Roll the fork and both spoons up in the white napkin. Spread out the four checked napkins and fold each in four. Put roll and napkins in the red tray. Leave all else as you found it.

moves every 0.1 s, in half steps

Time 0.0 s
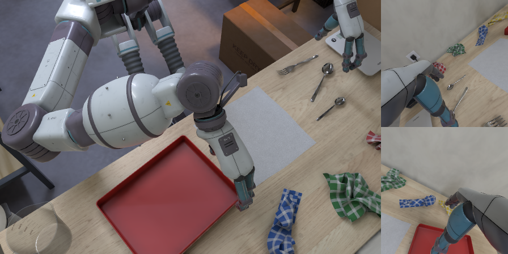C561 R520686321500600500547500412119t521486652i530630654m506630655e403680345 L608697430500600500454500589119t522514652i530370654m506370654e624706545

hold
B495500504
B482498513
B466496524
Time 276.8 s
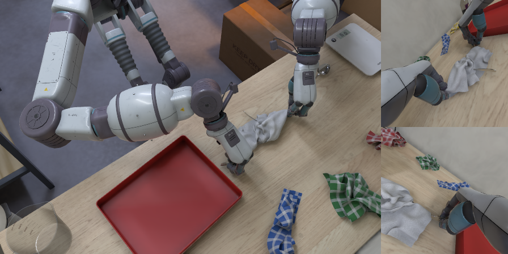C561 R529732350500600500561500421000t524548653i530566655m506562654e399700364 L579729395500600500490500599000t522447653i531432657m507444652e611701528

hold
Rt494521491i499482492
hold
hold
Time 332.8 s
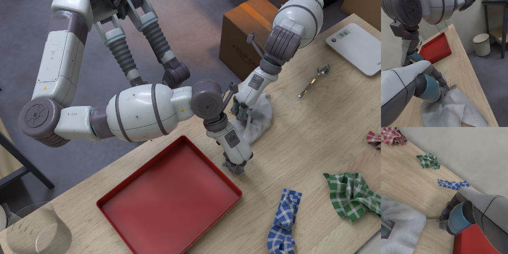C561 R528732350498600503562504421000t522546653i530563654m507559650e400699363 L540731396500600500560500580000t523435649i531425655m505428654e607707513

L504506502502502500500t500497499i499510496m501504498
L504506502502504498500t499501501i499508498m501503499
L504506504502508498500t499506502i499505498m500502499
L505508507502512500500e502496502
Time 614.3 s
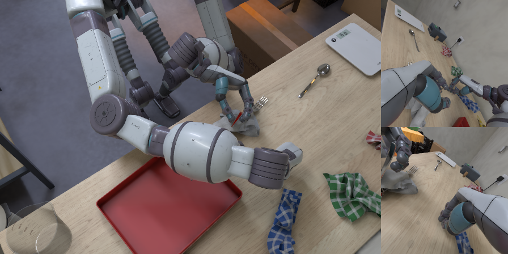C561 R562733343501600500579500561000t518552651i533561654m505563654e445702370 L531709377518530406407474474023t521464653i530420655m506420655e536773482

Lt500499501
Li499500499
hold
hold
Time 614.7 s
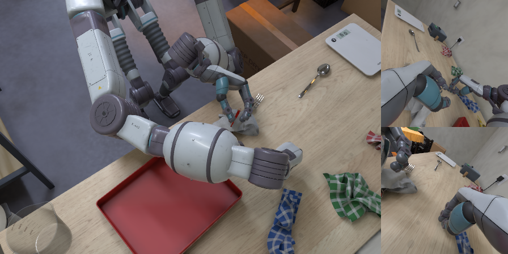C561 R562733343501600500579500561000t518552651i533561654m505563654e445702370 L531709377518530406407474474022t521463654i529421654m506420654e536773482

hold
hold
hold
L500504502496494498500
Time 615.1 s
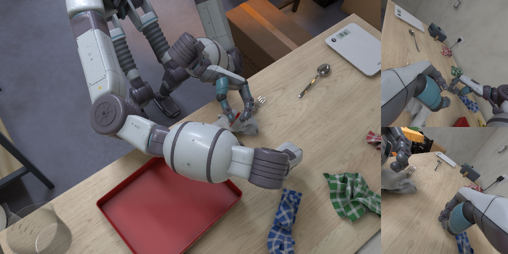C561 R562733343501600500579500561000t518552651i533561654m505563654e445702370 L531709377518529406407474474022t521463654i529420654m506420655e536773482

L495504508490490495500
L493504513484486495500
L493504515482484494500
Rt501501499 L493506511484484495500e495508510
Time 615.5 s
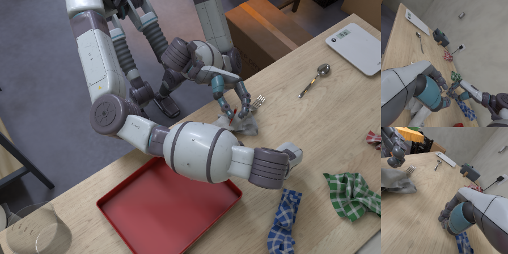C561 R562733343501600500579500561000t518552651i533561654m505563654e445702370 L530709380529518406409474467022t521463654i529420654m506420655e535775484

L495504508488488495500
L500502504492494497500
Rt501501500
hold
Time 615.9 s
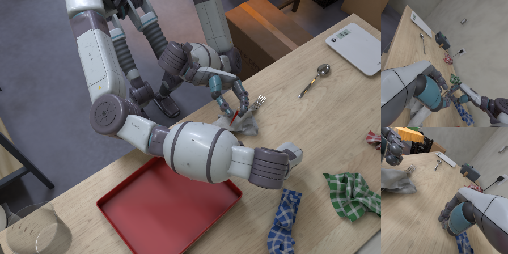C561 R562733343501600500579500561000t518551650i533561654m505563654e445702370 L530709381533513407410474464022t521463654i529420654m506420655e535776485

Rt501501500
hold
hold
hold
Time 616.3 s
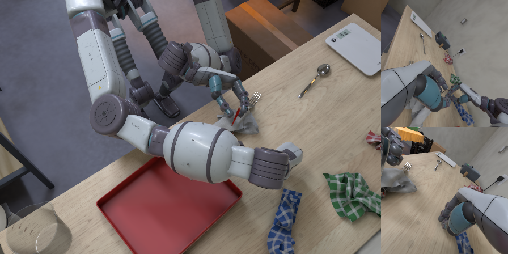C561 R562733343501600500579500561000t518551650i533561654m505563654e445702370 L530709381533513407410474465022t521463654i529420654m506420655e535776485

hold
L503502492
L505502488
L507502487
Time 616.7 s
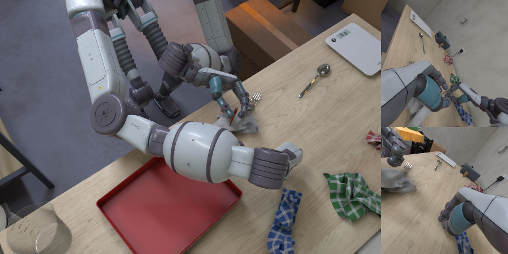C561 R562733343501600500579500561000t518551650i533561654m505563654e445702370 L530709380533513407410474464022t521463654i529420654m506420655e534776485

L507504487
hold
L502502496
hold
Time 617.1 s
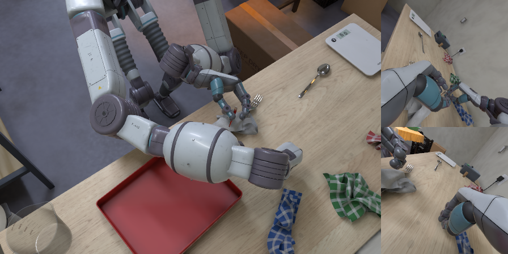C561 R562733343501600500579500561000t518551650i533561654m505563654e445702370 L531709379533513407410474464022t521463654i529420654m506420655e534776485

hold
hold
Lt500497499i500501500m500502500
Lt500493499i500504500m500505500
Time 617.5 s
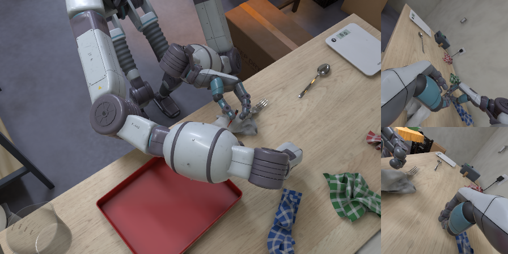C561 R562733343501600500579500561000t518551650i533561654m505563654e445702370 L531709379533513407410474465020t521462653i529421654m506421655e534776485

Lt500494500m500505500
Li500504500m500505500
Lt500497500i500504500m500505500
Lt500502500i501504500m500505500
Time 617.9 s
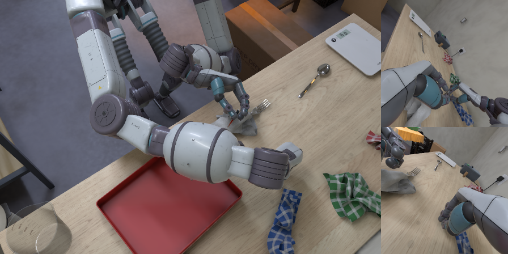C561 R562733343501600500579500561000t518551650i533561654m505563654e445702370 L531709379533513407410474465008t521456653i529426654m506428655e534776485

Li501504500m500505500
Li500504500m500505500
Li500504500m500505500
Li500505500
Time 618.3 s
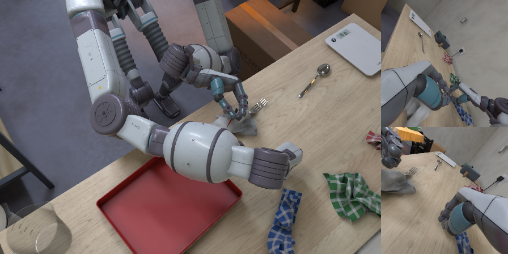C561 R562733343501600500579500561000t518551650i533561654m505563654e445702370 L531709379533513407410474464006t521459653i530431655m506434655e534776485

Li500505500
Lt501495499i500502499m500502499
Lt502484496i499507497m501505498
Lt503474491i499513494m501508496
